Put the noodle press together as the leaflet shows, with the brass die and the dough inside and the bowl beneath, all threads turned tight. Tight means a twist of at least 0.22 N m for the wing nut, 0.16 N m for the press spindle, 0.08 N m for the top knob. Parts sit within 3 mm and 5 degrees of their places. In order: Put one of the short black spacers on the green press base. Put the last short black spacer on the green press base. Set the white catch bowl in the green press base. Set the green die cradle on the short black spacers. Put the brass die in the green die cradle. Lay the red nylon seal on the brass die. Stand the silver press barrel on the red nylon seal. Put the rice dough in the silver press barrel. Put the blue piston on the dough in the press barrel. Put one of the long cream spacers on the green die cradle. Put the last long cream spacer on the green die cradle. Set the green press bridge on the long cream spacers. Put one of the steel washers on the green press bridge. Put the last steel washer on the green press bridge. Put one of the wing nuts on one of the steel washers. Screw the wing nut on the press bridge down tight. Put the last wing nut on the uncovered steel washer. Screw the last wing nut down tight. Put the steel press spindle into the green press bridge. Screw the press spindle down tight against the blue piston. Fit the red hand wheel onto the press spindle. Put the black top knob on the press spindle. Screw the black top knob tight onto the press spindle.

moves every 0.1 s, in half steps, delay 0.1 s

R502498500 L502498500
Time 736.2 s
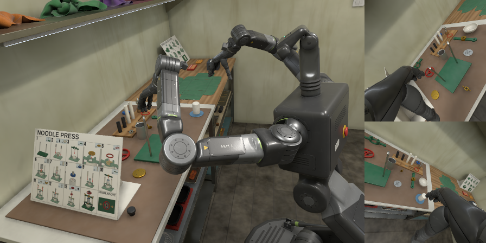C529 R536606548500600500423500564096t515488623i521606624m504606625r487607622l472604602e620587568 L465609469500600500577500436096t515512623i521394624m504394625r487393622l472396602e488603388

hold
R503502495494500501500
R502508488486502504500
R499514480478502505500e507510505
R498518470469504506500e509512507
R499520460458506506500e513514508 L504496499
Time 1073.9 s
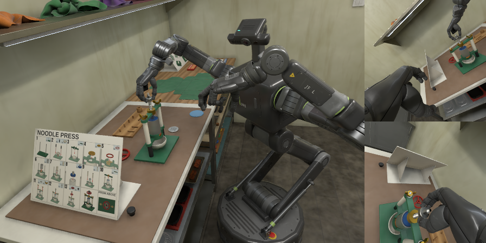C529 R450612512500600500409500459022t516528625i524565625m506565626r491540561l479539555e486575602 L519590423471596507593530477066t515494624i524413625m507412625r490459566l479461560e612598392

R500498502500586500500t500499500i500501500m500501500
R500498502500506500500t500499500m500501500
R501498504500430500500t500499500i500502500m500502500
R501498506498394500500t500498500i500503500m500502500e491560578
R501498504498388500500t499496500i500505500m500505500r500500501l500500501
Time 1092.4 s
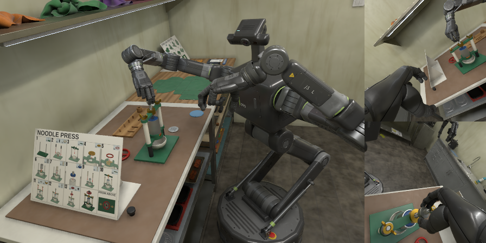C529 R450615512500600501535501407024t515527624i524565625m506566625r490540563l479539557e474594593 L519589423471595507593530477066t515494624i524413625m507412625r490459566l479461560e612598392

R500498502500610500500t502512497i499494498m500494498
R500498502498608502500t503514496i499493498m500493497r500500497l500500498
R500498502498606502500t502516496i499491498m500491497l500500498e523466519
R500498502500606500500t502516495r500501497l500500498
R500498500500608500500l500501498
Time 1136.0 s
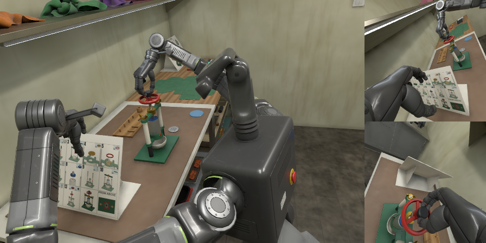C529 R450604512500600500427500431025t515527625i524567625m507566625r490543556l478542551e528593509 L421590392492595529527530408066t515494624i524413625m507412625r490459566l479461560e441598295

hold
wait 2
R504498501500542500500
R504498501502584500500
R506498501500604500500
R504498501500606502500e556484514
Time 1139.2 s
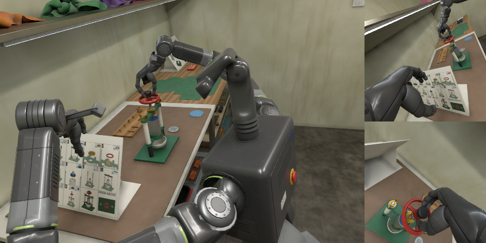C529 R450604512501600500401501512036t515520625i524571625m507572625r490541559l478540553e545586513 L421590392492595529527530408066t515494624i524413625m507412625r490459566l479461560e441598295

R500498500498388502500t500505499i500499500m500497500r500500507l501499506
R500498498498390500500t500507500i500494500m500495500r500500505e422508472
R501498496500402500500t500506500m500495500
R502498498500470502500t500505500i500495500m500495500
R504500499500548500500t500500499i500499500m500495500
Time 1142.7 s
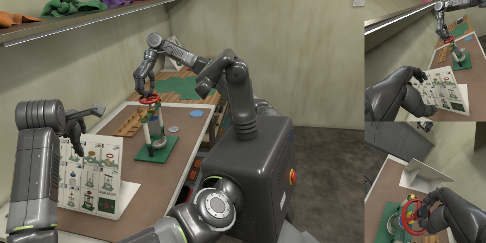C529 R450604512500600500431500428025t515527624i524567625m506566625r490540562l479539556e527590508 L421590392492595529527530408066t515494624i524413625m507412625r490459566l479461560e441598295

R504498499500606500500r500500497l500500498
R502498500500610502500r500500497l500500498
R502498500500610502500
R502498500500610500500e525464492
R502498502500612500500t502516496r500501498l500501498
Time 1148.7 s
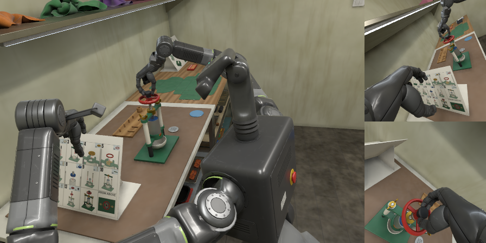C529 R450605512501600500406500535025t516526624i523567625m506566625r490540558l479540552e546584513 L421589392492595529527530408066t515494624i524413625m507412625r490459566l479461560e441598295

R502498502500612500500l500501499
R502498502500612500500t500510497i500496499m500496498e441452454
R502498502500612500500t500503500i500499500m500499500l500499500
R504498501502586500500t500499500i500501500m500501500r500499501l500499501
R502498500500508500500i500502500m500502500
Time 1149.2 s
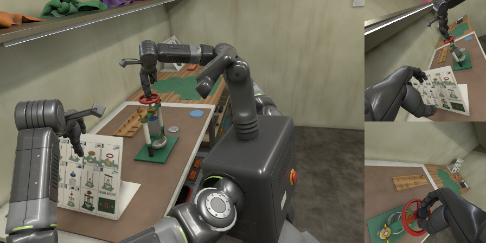C529 R450605512500600500476500597027t515524625i524567625m506566625r491541557l478541552e535573503 L421590392492595529527530408066t515494624i524413625m507412625r490459566l479461560e441598295

R502500502498432500500t501499500i500503500m500503500e549516532
R506498503498394500500t501499500i500503500m500503500
R506498501500386500500t500498500i500503500m500503500
R502498498500388502500
R497498496498386502500m500502500r500500502l500500502e530546530
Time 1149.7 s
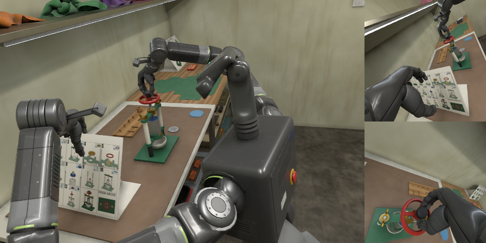C529 R450605512501600500422501563034t516522625i524571625m506570625r491540558l478540552e543578509 L421589392492595529527530408066t515494624i524413625m507412625r490459566l479461560e441598295

R500498498498386500500t499499500r500500504
R502496500498388500500i500501500r500499504l501499505
R502498500498388502500t499500500
R500496498498388502500t500505500i500497500m500496500r499500505l501499505
R500498498498390502500t500506500i500496500m500495500e418508473
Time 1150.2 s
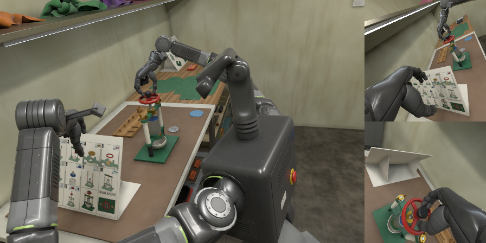C529 R450605512501600501405501469036t515521625i524572625m506572625r491539563l479539557e542588513 L421590392492595529527530408066t515494624i524413625m507412625r490459566l479461560e441598295

R501498496498412502500t500506500i500496500m500495500
R502498498500486500500t500505500i500496500m500495500
R504498499502562500500t499501499i500496500m500495500
R506498501502602500500i500496500m500498500e582488527
R504498501500610502500t501508498i499498499m500497498r500501499l500500499
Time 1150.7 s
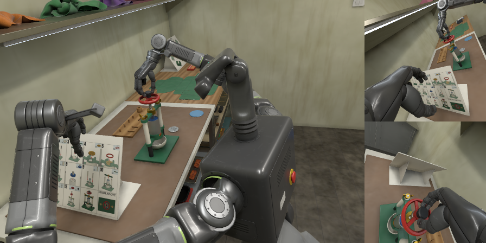C529 R450605512501600501411501454027t514525625i524567625m507566626r490540566l479539560e535590511 L421590392492595529527530408066t515494624i524413625m507412625r490459566l479461560e441598295

R504498501500612502500t502514497i499496499m499494497r500500497l500500497
R502498502500612502500t503519496i499493498m499491496
R502498500500612500500t502517496r500500497l501500497e505454481
R502498500500612500500i499492498r500500497l501501497
R502498500502612500500r500500497
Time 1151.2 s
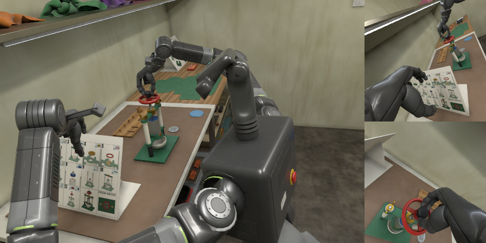C529 R450605512501600499413501549025t515527624i524567625m506566625r490540563l479539557e546582512 L421589392492595529527530408066t515494624i524413625m507412625r490459566l479461560e441598295

R500498500502612500500t501512497i499494498m500494498l500500499e441452454
R500498502502612500500t500504499i500498499m500498499r500500501l500499501
R502496502502598500500t501500500i500501500m500501500
R502498502500524500500t501500500i500502500m500502500e482490486
R502498502500442500500t501499500i500503501m500502500r500500501
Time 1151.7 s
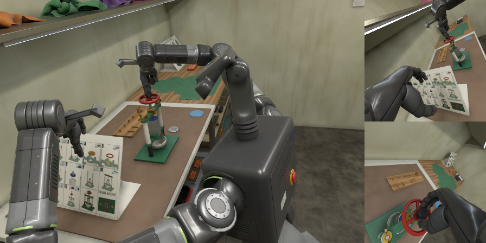C529 R450605512500600500484500599027t514525625i524567625m506567625r490540562l479539556e532572501 L421590392492595529527530408066t515494624i524413625m507412625r490459566l479461560e441598295

R506498503498398500500t501499500i500504501m500503500
R506500501498388500500t500497499i500504500m500504500e565542548
R502498500498386500500
R500498498500388502500t500498500m500502500l500500501
R500498500498388502500r500500502l500500502
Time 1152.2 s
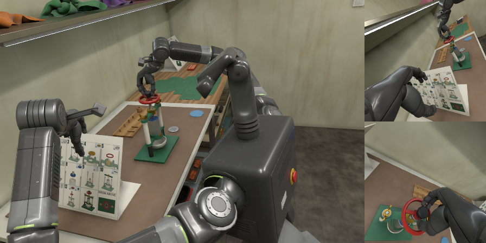C529 R450605512501600500413501550035t515521624i524572625m506571625r490540563l479539556e545579510 L421589392492595529527530408066t515494624i524413625m507412625r490459566l479461560e441598295

R502498500498386500500e490540514
R502498500498388502500i499500500r500500502l501500502
R500496498498390502500t500503500i499498500m501498500r500501502
R500496498498390502500t500506500i499496500m501495500l500500501
R501498496498396500500i500496500
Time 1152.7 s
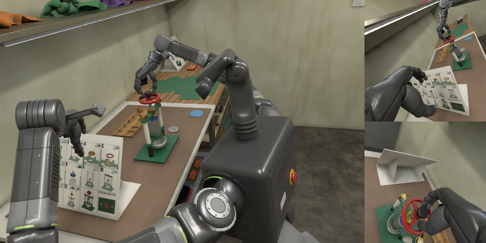C529 R450604512501600500411501455034t516522625i524571625m506571625r490540565l479539559e540589513 L421590392492596528527530408066t515494624i524413625m507412625r490459566l479461560e441598295

R502500498498430500500t499505500i500496500m500495500
R502498498500470500500t499500500i500496500m499500500
Ri500496500m500501500
Rt500507498i500499499m500497499
Rt501513497i500497499m500494498r500500497l501501498
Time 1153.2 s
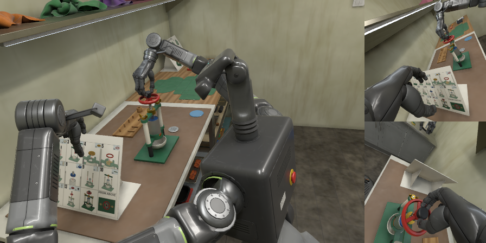C529 R450605512500600500437500423028t515524625i524567626m506568625r490540566l478539559e526589507 L421590392492595529527530408066t515494624i524413625m507412625r490459566l479461560e441598295

R502500500500520500500t501512497e526494511
R502498500502560500500t501512497i499495499r500500497l501501497
R504498501502592500500r500500497
R504498501500606502500t501512497r500500497l500500498
R502498502500612502500t501514497i499494499m500494498r500500497l500500498
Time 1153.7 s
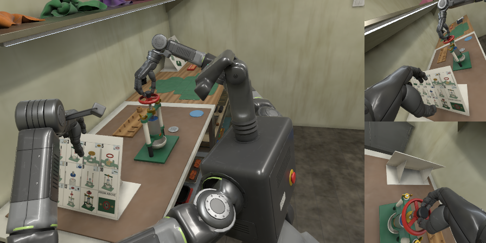C529 R450605512501600501409502459025t516527624i524567625m506566625r490540562l479540556e537589512 L421589392492595529527530408066t515494624i524413625m507412625r490459566l479461560e441599296

R502498500500612502500t501515496i499493498m500493498r500500497l500500498
R502498500500612502500t501516496l500501498e523458489
R502498500500612500500r500501497l500501498
R502498500500610500500l500501498e473446467
R502498502500612500500l500501498
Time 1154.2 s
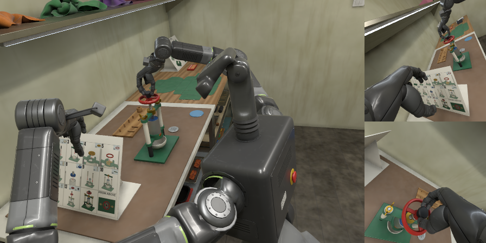C529 R450605512501600500416501554025t516527624i524567625m507566625r490541558l479541553e546580511 L421589392492595529527530408066t515494624i524413625m507412625r490459566l479461560e441598295

R502498502500612500500t501510498i499496499m500496499l500500499
R502498502500614500500t500502500i500499500m500499500r500500501l500500501e426462446
R502498502502580500500t500499500i500501500m500501500
R502498502502498500500t500499500i500502500m500502500
R504500501498424500500t501499500i500503500m500503500
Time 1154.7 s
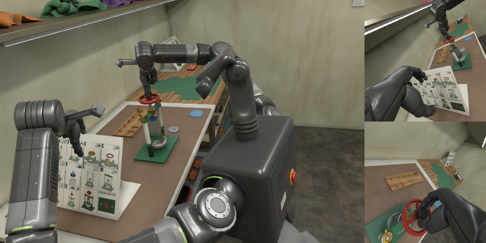C529 R450605512501600500483500598028t515524625i524567625m507567625r490541558l478541552e532570500 L421590392492595529527530408066t515494624i524413625m507412625r490459566l479461560e441598295

R506500503498394500500t501499500i500503500m500503500e573532548
R504498501498388500500t500498499m500503500
R500496498498388500500t500498499
R500498498498386502500i500501500m500502500r500500502l501499502
R500498498498388502500t499499500r500500503l501498503
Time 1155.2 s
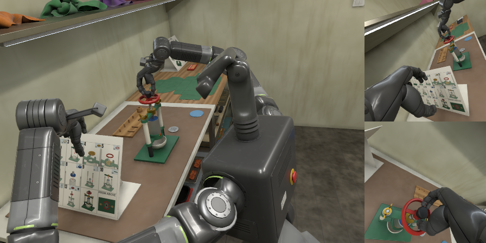C529 R450605512502600500411501545034t516522624i524571625m507571625r490541558l478541553e545579510 L421589392492595529527530408066t515494624i524413625m507412625r490459566l479461560e441598295

R502496500498388502500i500501500r500500504l500500503e484538512
R502496500498388502500r499500504l500500503
R502498498498388502500t500504500i500497500m500495500r500499505l500499504
R502500498498390500500t500505500r500499504
R500498498498418500500i500496500m500495500
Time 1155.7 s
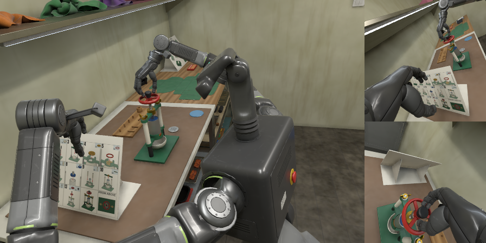C529 R450605512501600500414501449032t515523624i524570625m507570625r490540565l479539558e539589512 L421589392492596529527530408066t515494624i524413625m507412625r490459566l479461560e441598295

R502498498500494500500t500504500i500501500e494496497
R504496499502566500500t500501500i500501500e566488521
R508496501502604502500t500507499i500498500m500497499r500500499l500500499
R506500499500610502500t501512497i499494499m499494498r500500497l501500497
R502498500500612502500t502514497i499493499m499492497
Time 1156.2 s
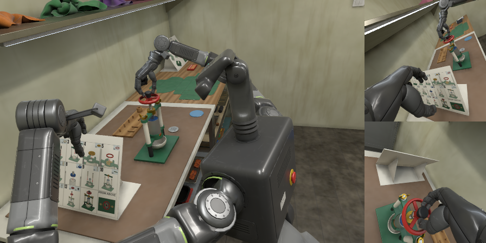C529 R450605512501600500403501474027t515526624i524569625m507568626r490540566l478539559e541588513 L421590392492596529527530408066t515494624i524413625m507412625r490459566l479461560e441599295

R500498500500612500500r500500497l501501497
R500498500502612500500t501514496i499492498m500491496r500500497l501501498e501450478
R502498500502612502500m500491497r500500497l500500498
R502498500502614502500r500500497l500500498
R502498500500612500500t500510497i500495499m500494498e441450452
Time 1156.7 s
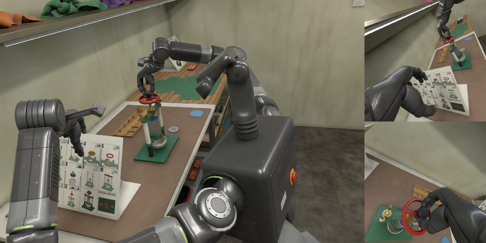C529 R450605512500600500426501567025t515527624i523567625m506566625r491540561l479540555e545578509 L421589392492595529527530408066t515494624i524413625m507412625r490459566l479461560e441598295

R502498502500612500500t500503500i500499500m500499500r500500501l500500501
R502496502502592500500t501500500i500501500m500501500
R502498500502514500500t501500500i500502500m500502500
R502498502500436500500t501499500i500503500m500502500e545516530
R506498503498396500500t501498500i500503500m500503500
